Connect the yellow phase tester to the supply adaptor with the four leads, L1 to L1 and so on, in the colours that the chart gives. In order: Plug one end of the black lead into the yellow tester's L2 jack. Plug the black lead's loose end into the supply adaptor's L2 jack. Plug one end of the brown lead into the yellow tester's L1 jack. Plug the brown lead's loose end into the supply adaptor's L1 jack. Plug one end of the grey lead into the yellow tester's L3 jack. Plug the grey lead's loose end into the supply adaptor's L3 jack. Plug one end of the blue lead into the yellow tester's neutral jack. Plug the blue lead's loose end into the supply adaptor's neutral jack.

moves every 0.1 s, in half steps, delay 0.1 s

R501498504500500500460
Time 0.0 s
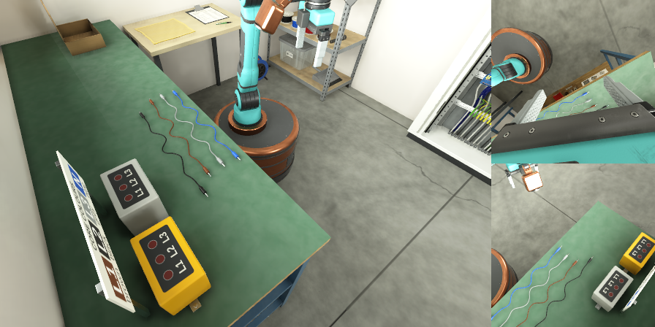C550 R544586431500600500528500404110

R488508495499492503460
R465522484498480507460
R436546466495464512460
R409566452492450515461
R391580441489440518500
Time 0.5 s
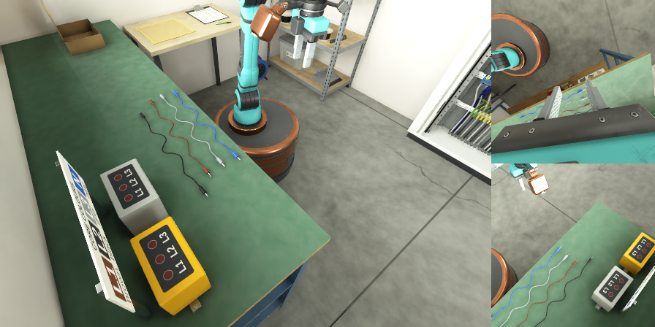C550 R538591427496600498540500409036

R378586434485434519500
R375588431483430520500
R377588431481430519500
R378588428478430518500
R380590427478430516500
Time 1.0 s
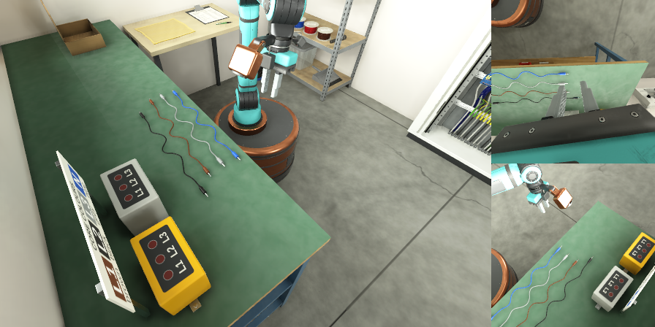C550 R514609413488598485578500437028

R380590427475428512500
R380590427474428511500
R381588429473430509500
R382588429475430506500
R384588428473430502500
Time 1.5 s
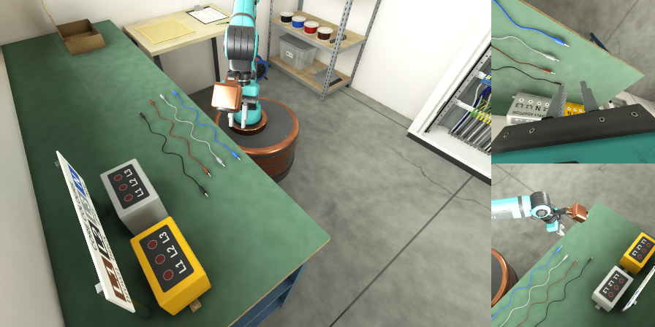C550 R489628398494593464599500483028

R384588428473430500500
R385586430472432497500
R388584433473432496500
R399582436477436493500
R414578442479440492500
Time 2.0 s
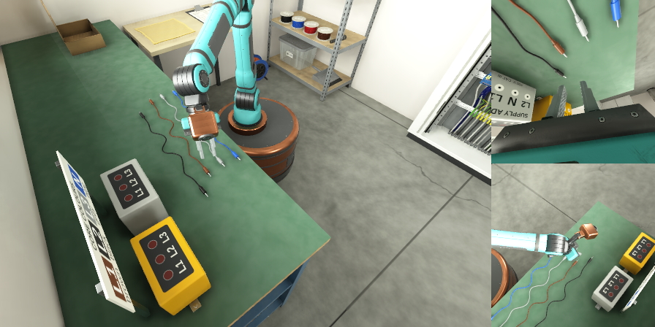C550 R466647383517585451595499533028

R442570449483450493500
R471562457486462494500
R492542469491474497500
R501524485
hold
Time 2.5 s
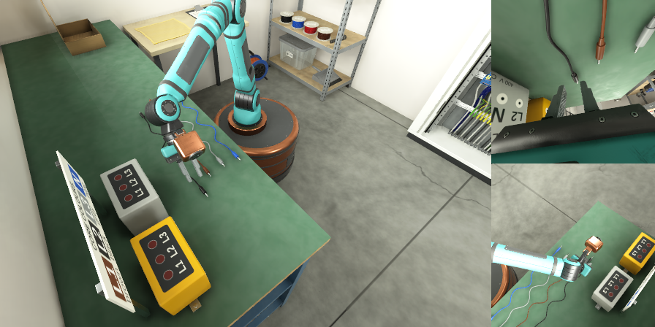C550 R457660373536579451580500559028

hold
R501498502
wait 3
R501496504
R503494503
hold
hold
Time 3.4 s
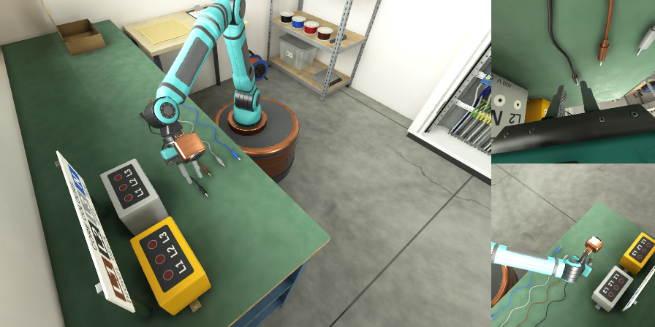C550 R457661373537579451580500560028

hold
R514514491500498500500
R527532481
R533544472
R531542473500498500500
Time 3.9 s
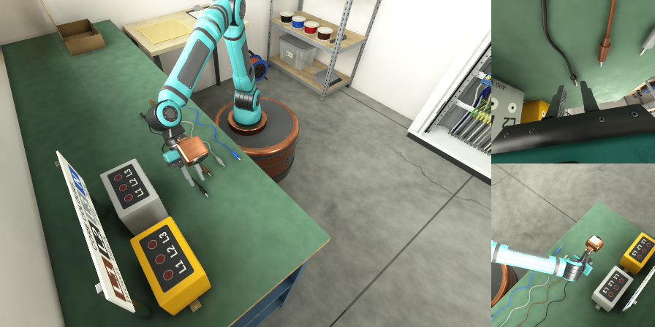C550 R459664371537579451579500561028

R520526483
R510512493
hold
hold
R503496501500500500472
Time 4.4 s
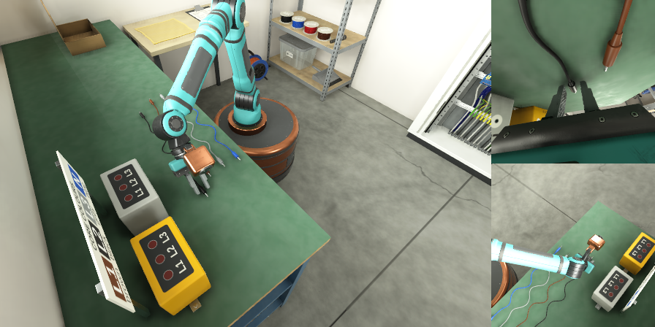C550 R462669368538579451579500562028

hold
hold
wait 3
R497468505500506500500
R497442503500514500500
R502418487500532500500
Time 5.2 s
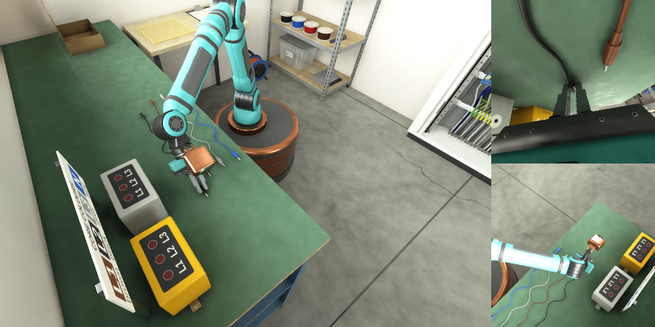C550 R462668367537579451579500561011

R512418465500548500500
R525438440498562501500
R530462425498570501500
R534480417498572501500
R536486415498572501500
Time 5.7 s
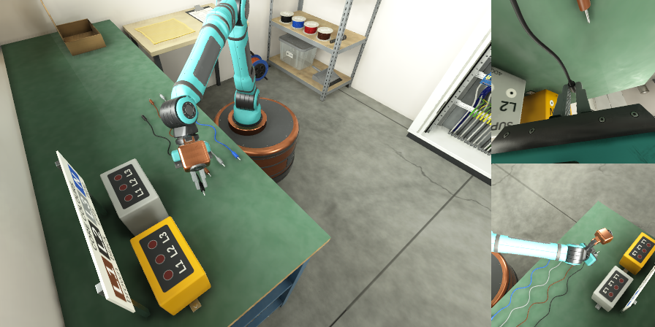C550 R465655360520579443595499532011

R536488417496572501500
R537490419497572503500
R537490419497572503500
R537490421499572503500
R537490419498574501500
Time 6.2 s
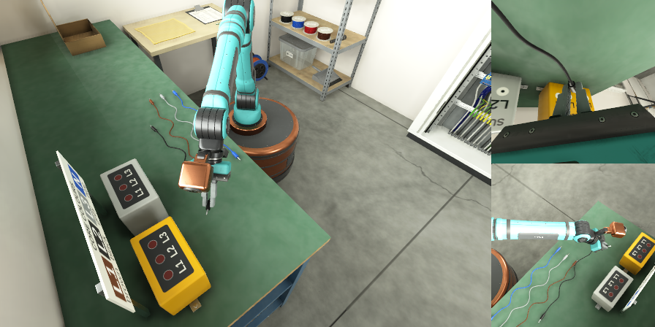C550 R472653342489579440598500481011

R537492421498574501500
R536492421498574501500
R532496423499572503500
R511514429501562502500
R487534435501548502500
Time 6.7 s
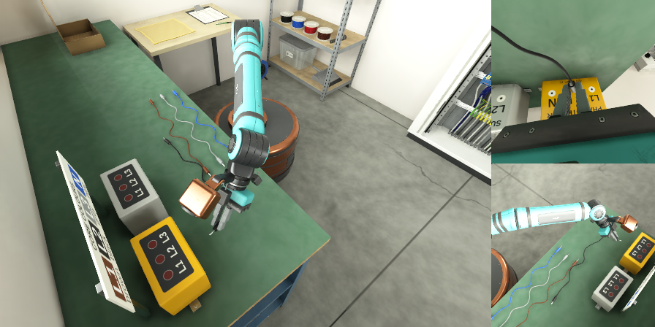C550 R479652326461579453576500435011

R466538446500530500500
R457530457498516501500
R466516473
hold
hold
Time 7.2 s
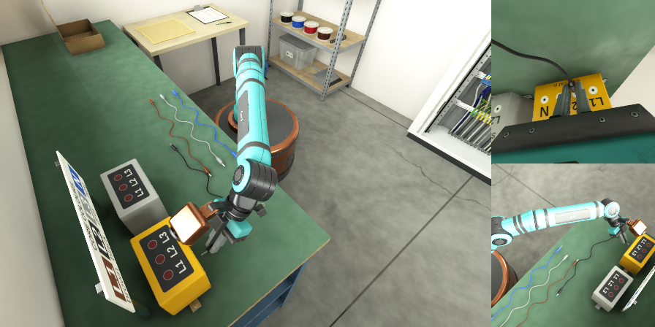C550 R474659314451579463560500420011

R501496502500500500500
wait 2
R501496502
R498498501
R495498497
R492498496
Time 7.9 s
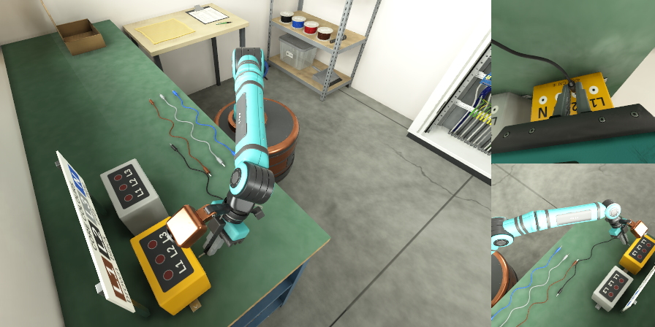C550 R473659314451579464559500420011

R490496495
R489496493
R489496493
R489496493
R487496494
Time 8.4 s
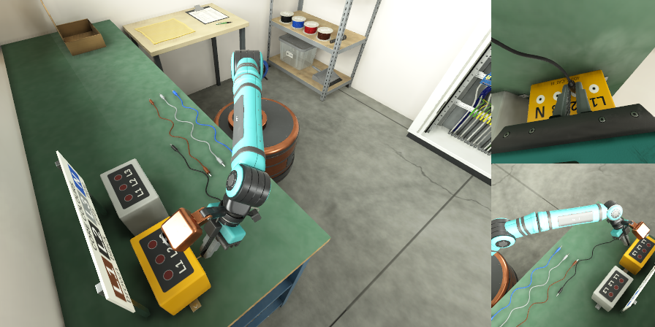C550 R470659312451579464559500420011

R487496494
R487496494
R487496494
R487496492
R484496490
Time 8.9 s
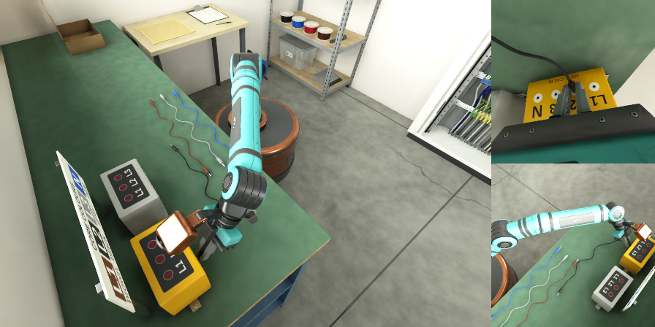C550 R468659310451579464559500420011

R484496488
R484496490
R482496489
R501498502500500500500
R501496502498500501500
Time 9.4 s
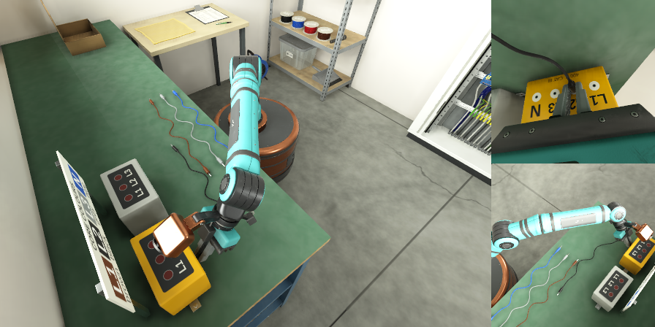C550 R468659310452580465559501420011

R501496502497500503500
hold
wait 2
R499496503
R499496504
hold
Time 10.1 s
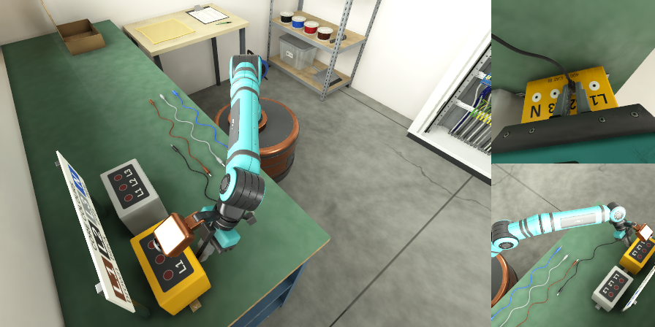C550 R468659310451580464559500420011

hold
hold
hold
R501496504498500501512
hold
hold
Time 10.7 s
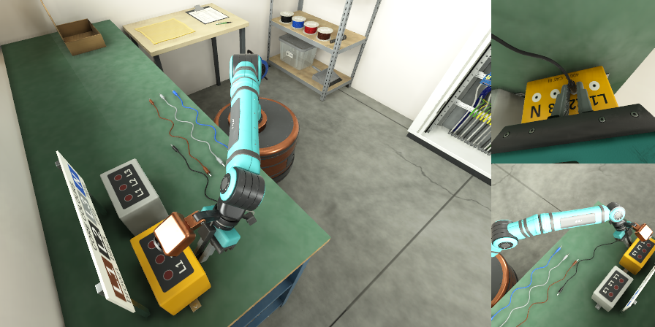C550 R468659310451579464560500420023

hold
R506490506501502502500
R518470515500506500500
R527448538500512500500
R528430573500526500500
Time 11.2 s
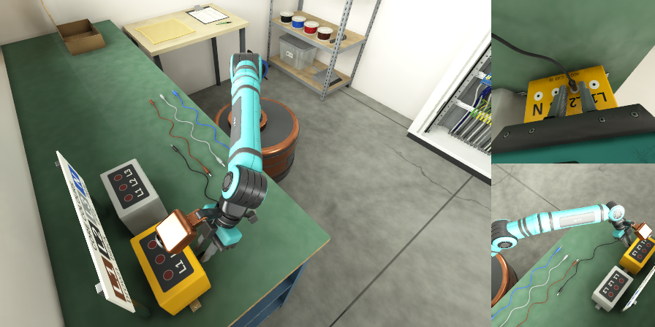C550 R469657311450579464558500419023

R514432607500540500505
R484454633500552500500
R457484648502560499500
R439502656502564499500
R434510660502566499500
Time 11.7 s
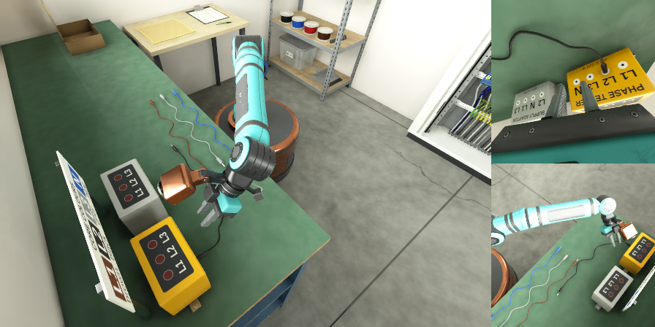C550 R467648334442579481530499405028

R435510662502566499500
R435510662502566499500
R435510662502566499500
R436510661502566499500
R438512661502566499500
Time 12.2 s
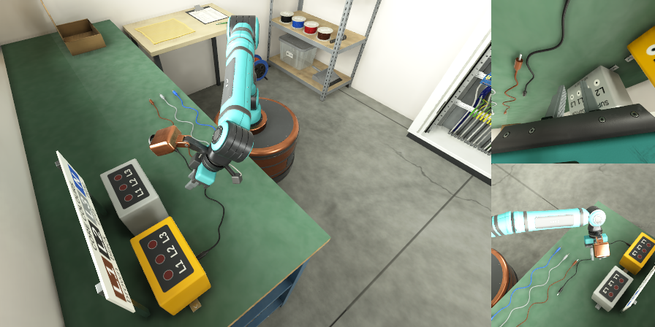C550 R454651366440580508485499401028

R438512661502564499500
R440512658502564499500
R444512651502562499500
R447518635502556499500
R455524613502548499500
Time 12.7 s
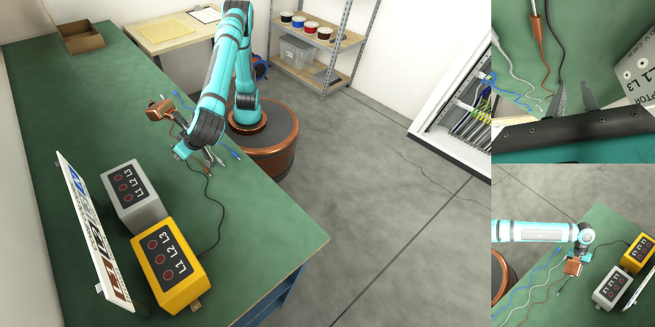C550 R441654397450580533443499418028

R462530586501536497500
R473530559502524499500
R483522533502514499500
R492510515500506500500
hold
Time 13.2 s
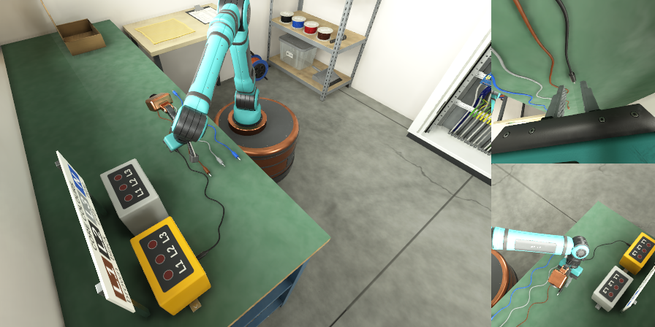C550 R434659412459580543427500431028

hold
hold
R492518513
R482538523500502500500
R476548531
R478544528
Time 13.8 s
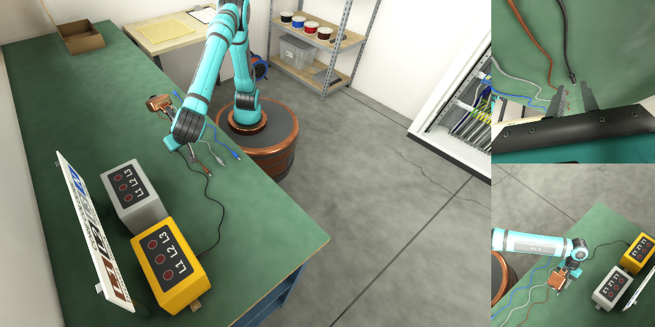C550 R433662413459580543427500432028

R485528519
R494514513
hold
hold
hold
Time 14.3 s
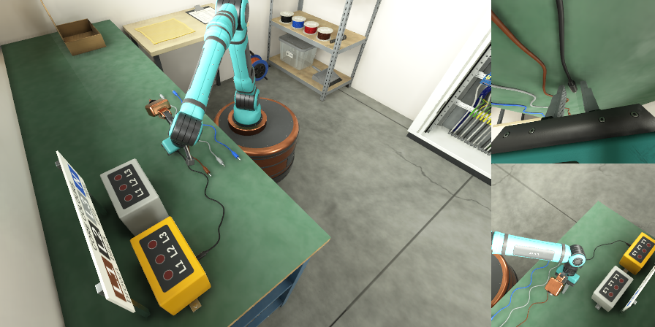C550 R430669417459580544427500432028

R501496502500500500472
hold
hold
hold
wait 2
R504472499500496500500
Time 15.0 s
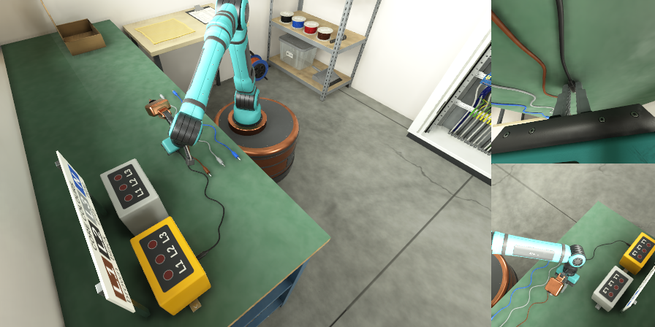C550 R430669417460580544427500432011

R506446492500490500500
R512422473500474500500
R520416451498458501500
R526436431500444500500
R528460417499436503500
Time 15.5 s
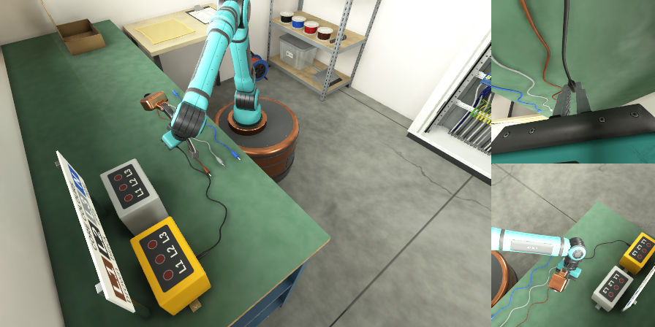C550 R432657411453580537438500421011

R530480410499432503500
R531488408498430501500
R533488407498430501500
R533490407498430501500
R535490407498430501500
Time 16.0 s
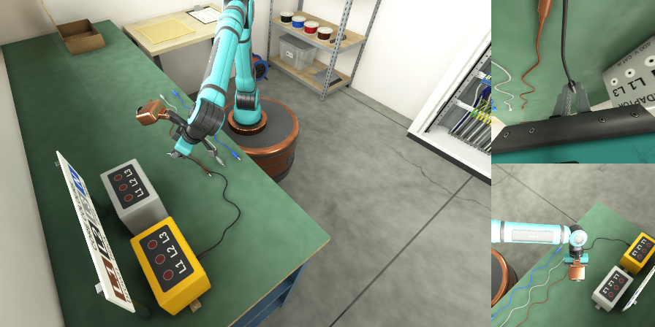C550 R438653393441580512482501402011

R535492407498428501500
R537492406497428499500
R539492406497430499500
R535494407497432499500
R527502409497436499500
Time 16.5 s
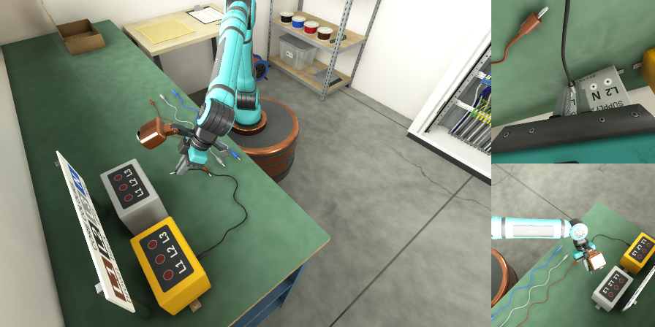C550 R445652373443580482531501405011

R505520418498448501500
R482536430497462499500
R464538447497478499500
R460528460497488499500
R470512478
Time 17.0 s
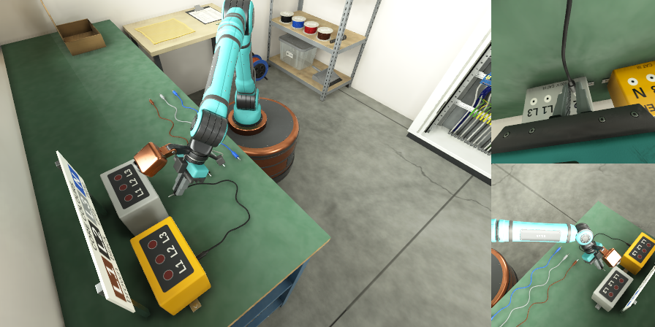C550 R444657358452581466558500419011

R484502490
R495498497
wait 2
R501498502
R498498501
R495500497
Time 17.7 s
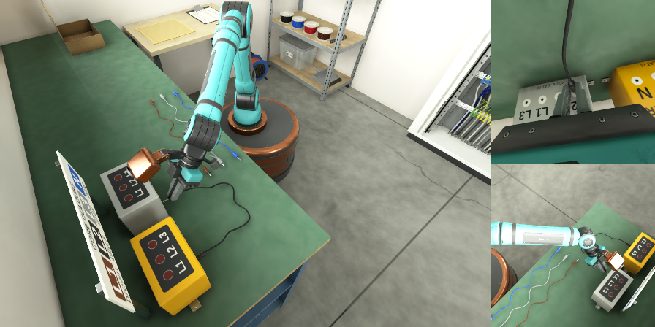C550 R441659355452580465559500420011

R492498494
R489498493
R489496493
R490496495
R489496493
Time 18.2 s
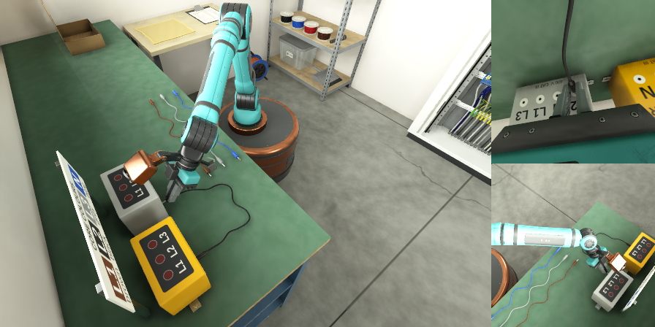C550 R439659354452580465559500419011

R487496494
R487496492
R487496492
R487496492
R484498488
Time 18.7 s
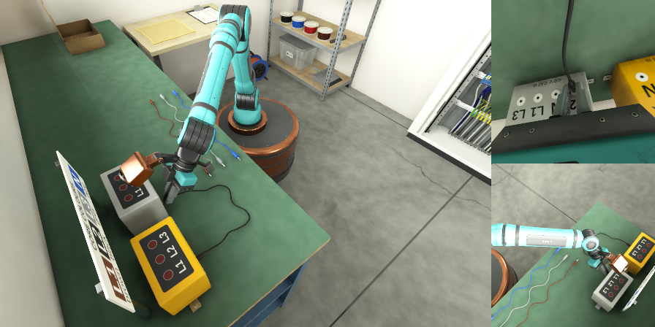C550 R437659352453581465559500419011

R481498487
R481498487
R501496502498500501500
R503498501497500503500
hold
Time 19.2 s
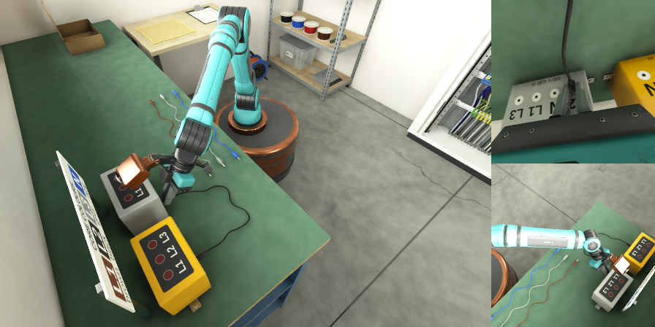C550 R436659352453582466559500419011

hold
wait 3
R501498504
hold
hold
R503498503500500500512
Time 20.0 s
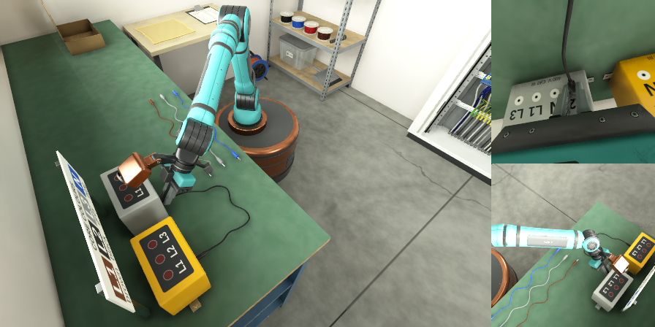C550 R436659352452580465559500419011

hold
hold
hold
R503492503
R514476512498496501500
R528456522498490501500
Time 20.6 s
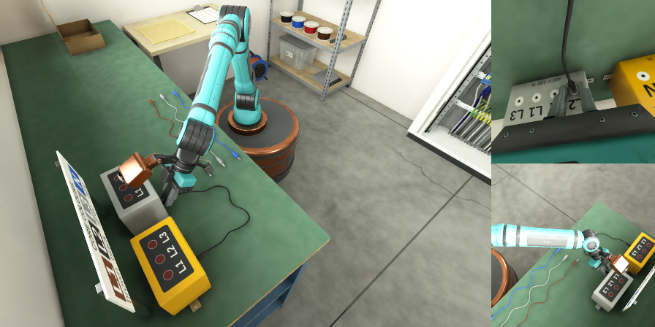C550 R437659352452581465559500419023

R545434542498476501500
R556428556500462500505
R551448566501448502500
R538474566500438500500
R527498565500434500500
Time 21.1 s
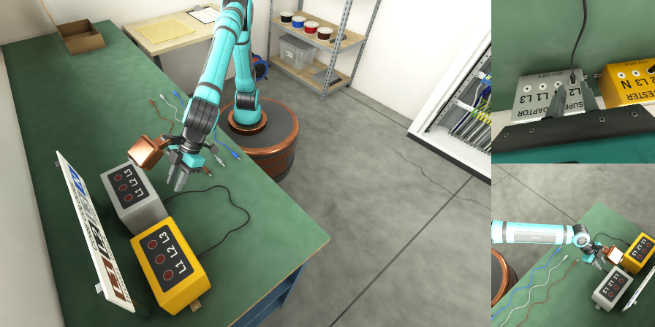C550 R445649360459580456573500432028

R523506564498432501500
R523510566498430501500
R521510567497430499500
R521510567499430498500
R521510567499430498500
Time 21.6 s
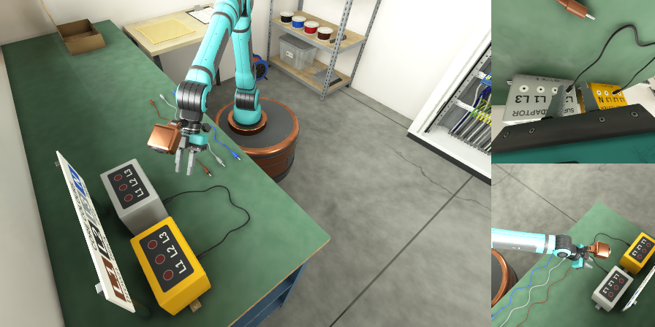C550 R450650373484580442597501474028

R524510568500430500500
R525510570498430501500
R523510570497430499500
R523510570499432498500
R522514560499438498500
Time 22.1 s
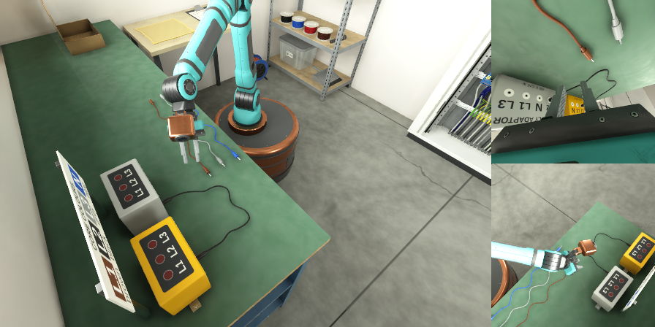C550 R454653387513580441597501523028

R524520547500446500500
R525528526502456499500
R524532509502466499500
R516526499
R510514499
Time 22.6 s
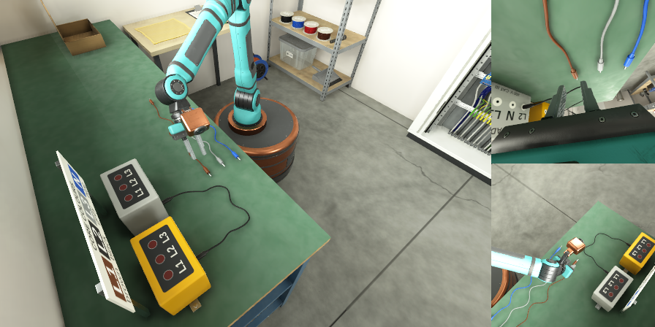C550 R458658395534579450583501556028

R505502503500496500500
hold
hold
hold
R509518489
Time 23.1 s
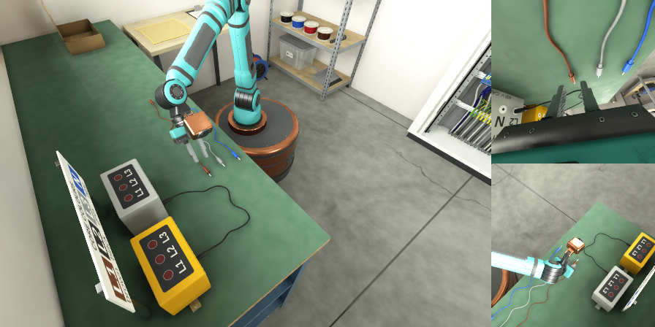C550 R460660394536580451580500560028

R517538476500502500500
R523550467
R522546470
R515528482
R508512493
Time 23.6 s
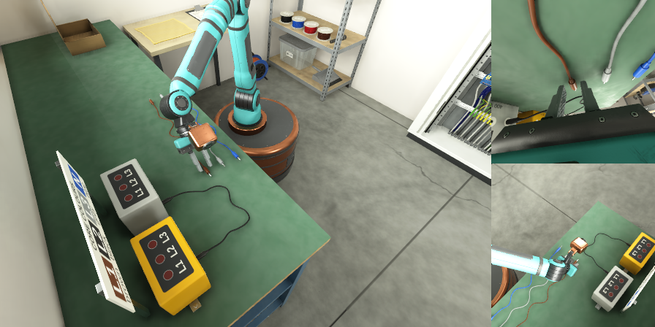C550 R463668389536580451580500559028

hold
hold
R501498502500500500472
hold
hold
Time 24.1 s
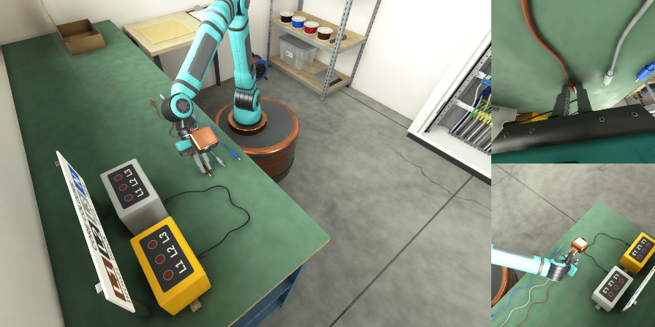C550 R463669389536580451581500559012

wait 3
R499470503500506500500
R499442498500514500500
R506420473500530500500
R516416440498548501500
R528438405498562501500
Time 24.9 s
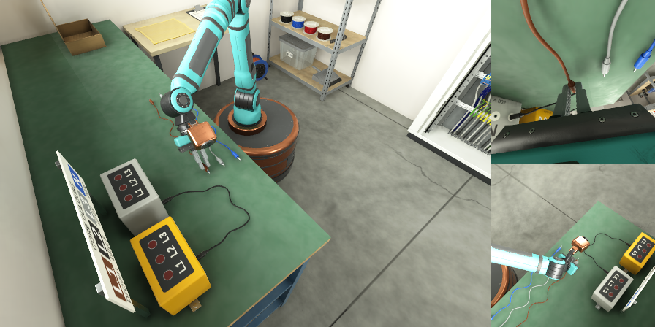C550 R463662388533580449584500553011

R537460381498568501500
R542480371498570501500
R544488370496568501500
R543490373496568501500
R542490375496568501500
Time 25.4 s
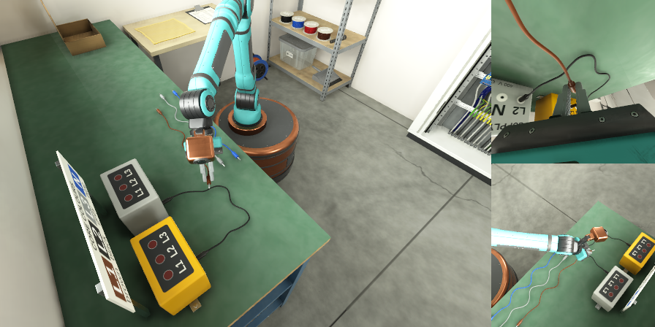C550 R470654365507580441599499510011

R543490373498568501500
R544490370499570503500
R544490370499572503500
R546490370497574503500
R544492375497572503500
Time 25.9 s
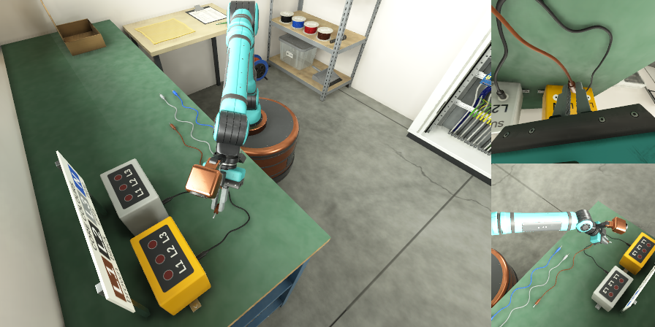C550 R478653338478580445593500463011

R539496380498568501500
R526506391498560501500
R500526408498548501500
R478538425499534503500
R459536446501520502500
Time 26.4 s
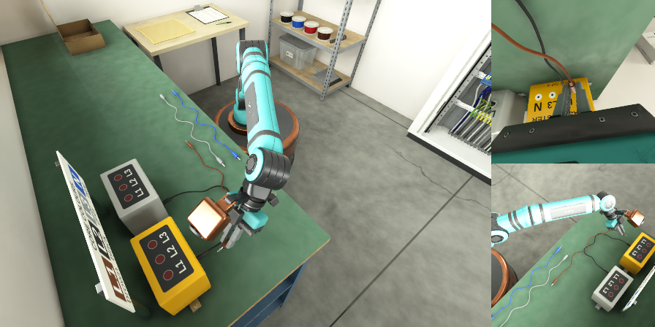C550 R485654314455580460567500425011

R459524463500510500500
R472510479
hold
hold
hold
